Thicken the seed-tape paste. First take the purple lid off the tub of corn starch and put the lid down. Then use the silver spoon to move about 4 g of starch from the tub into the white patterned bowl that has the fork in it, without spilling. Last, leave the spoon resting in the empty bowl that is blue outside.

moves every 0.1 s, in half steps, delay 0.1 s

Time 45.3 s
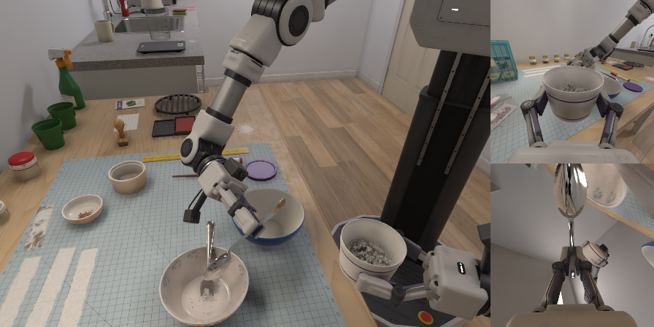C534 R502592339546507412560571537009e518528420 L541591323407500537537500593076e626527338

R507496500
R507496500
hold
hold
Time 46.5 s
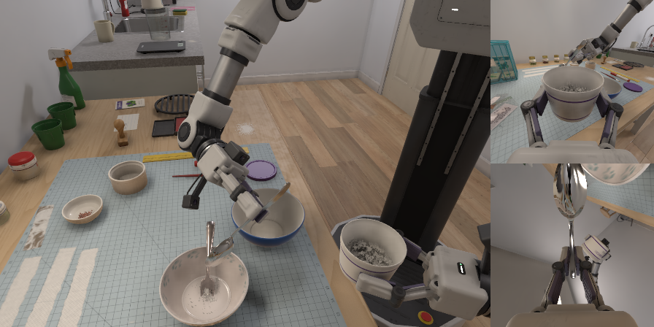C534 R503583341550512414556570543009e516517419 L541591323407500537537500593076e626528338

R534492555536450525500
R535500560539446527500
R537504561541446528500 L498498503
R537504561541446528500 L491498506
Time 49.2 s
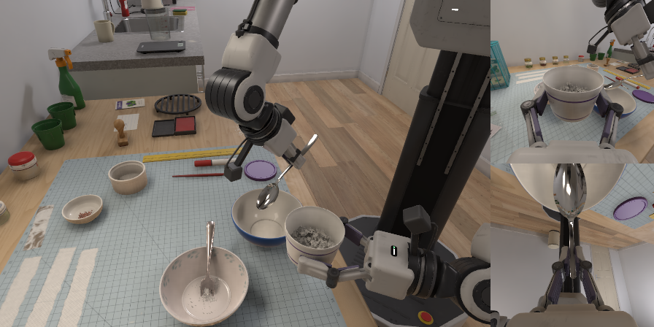C534 R523586379550577539438501578009e532491404 L523591330407500537537500593076e621539348

R503526502
R503548502
R502560501
R503564502
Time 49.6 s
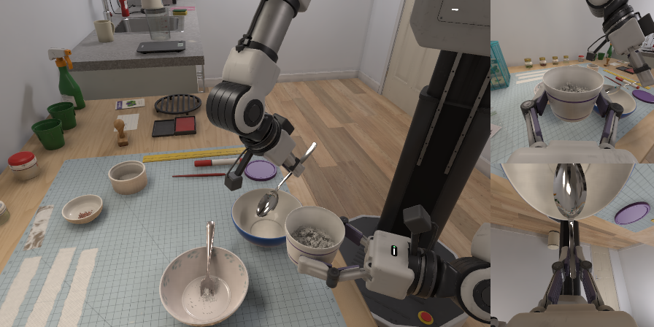C534 R523593379551577540438500578009e531495404 L523591330407500537537500593076e621539348

R503558502
R503544502
R503528502
R503516502
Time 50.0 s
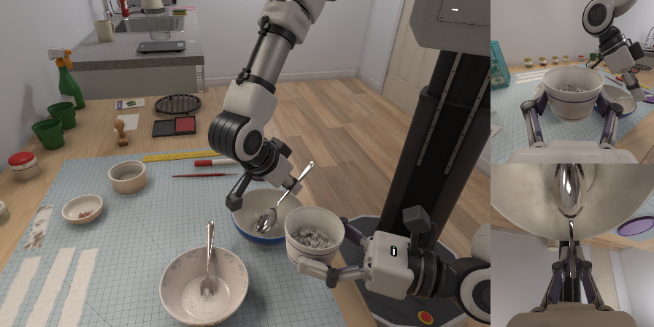C534 R523604379551577539438501578009e531507403 L523591330407500537537500593076e621539348

R503510502
hold
R503500499500500500510
R503498502
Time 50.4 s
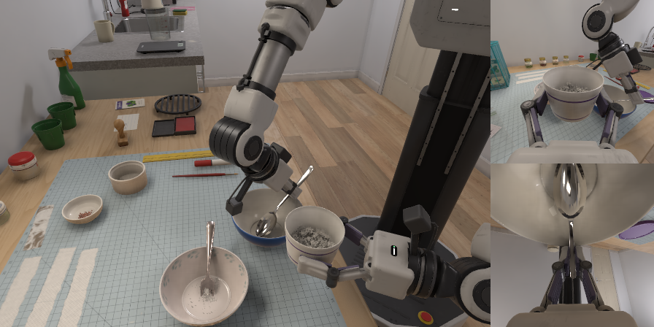C534 R523606379550577539438501578009e531509403 L523591330407500537537500593076e621539348

R503498502
hold
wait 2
R498490499
R494482494499498502503
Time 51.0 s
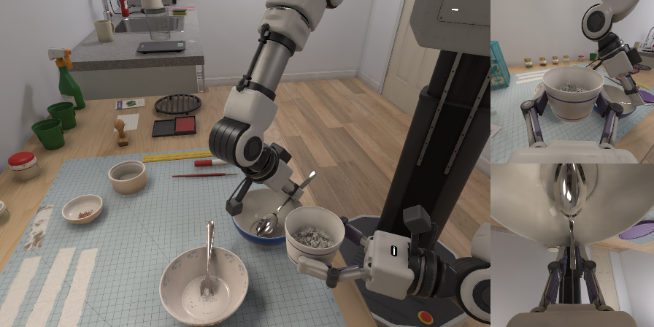C534 R523606379551577539438501578019e531509403 L523591330407500537537500593076e621539348

R489468488498494503503
R486456484494486506518
R487446483488470511500
R492442483480456516521
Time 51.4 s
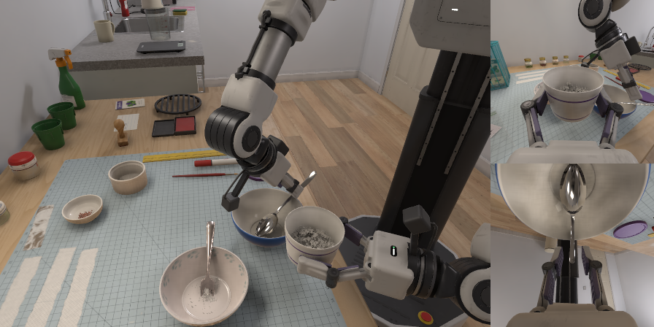C534 R520600376546579540433501574039e532506403 L523591330407500537537500593076e621539348

R498442480474446519500
R500446481469442516514
R503454481466440512500
R503460481464438508511
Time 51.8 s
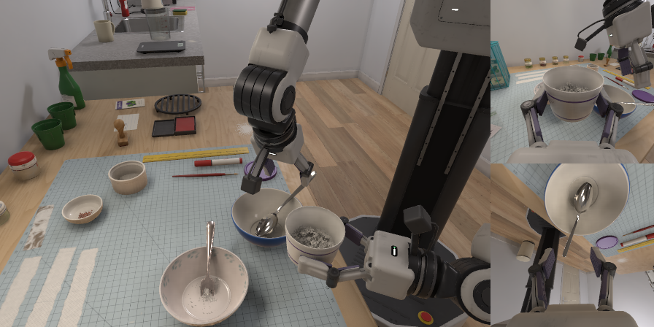C534 R519589372522590537411504545064e538488400 L523591330407500537537500593076e621539348

R502462478462438504500
R502464478461438501511
R504464479461438501500
R504464479463440503511
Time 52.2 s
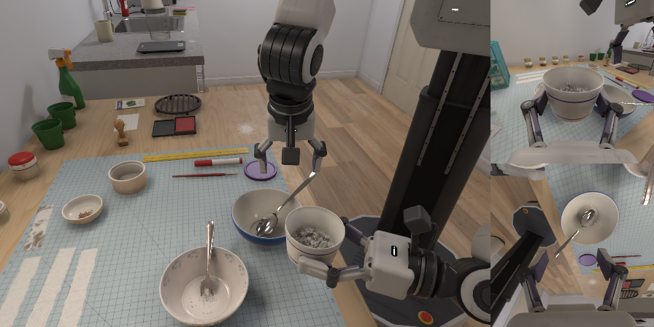C534 R519583367508598518400508502084e545472402 L523591330407500537537500593076e621539348

R504464474464440501500
R506468468467440500504
R508476450472442499500
R509484430479446499500
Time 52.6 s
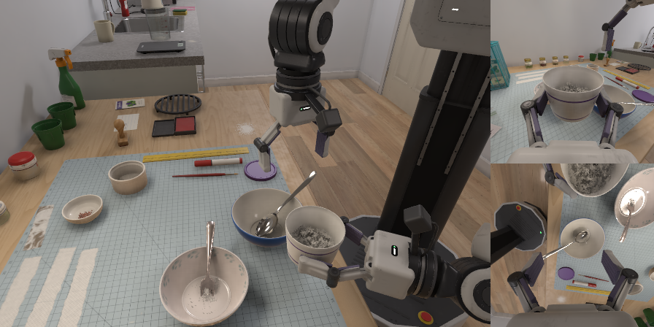C534 R520576362504600497408502461096e548462405 L523591330407500537537500593076e621539348

R514492407489450498500
R516498396495454497500
R517506395497456498500
R515512405497460498500
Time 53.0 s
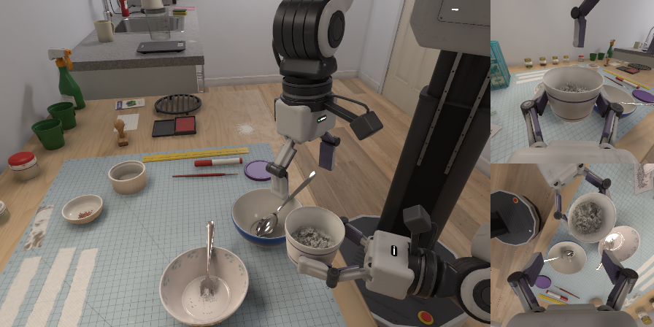C534 R522575343508599492426500432096e550468401 L523591330407500537537500593076e621539348

R512522432498472499500
R508532458498482499500
R505536482
R503534495
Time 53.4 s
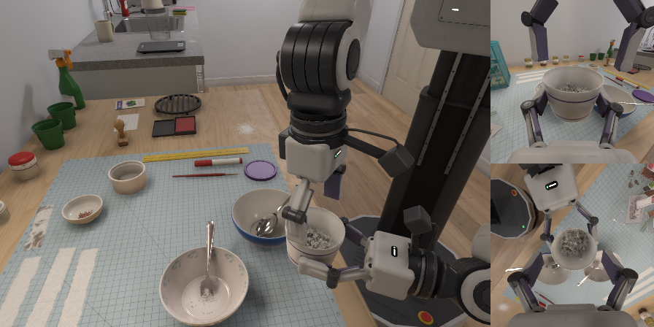C534 R524580330510599494440501420096e551483395 L523591330407500537537500593076e621539348

R502522501497500501500 L504494505
R502514504
hold
R502500504500500500480
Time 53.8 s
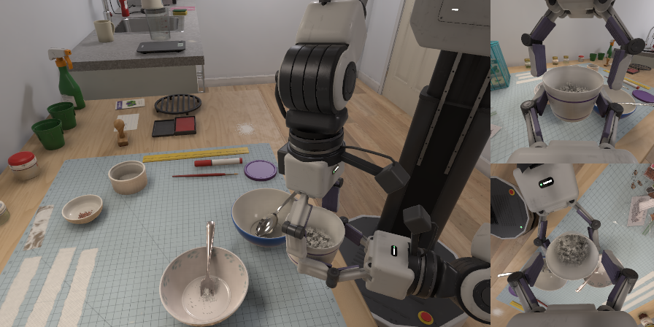C534 R524585330510599493441500420096e550488394 L523591330407500537537500593076e621539348

hold
hold
hold
hold
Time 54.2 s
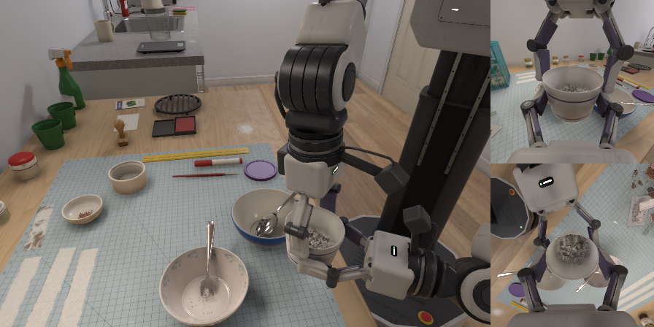C534 R524585330510599493441500419082e550488394 L523591330407500537537500593076e621539348

hold
hold
hold
R503500502500500500490 L505496503500500500520
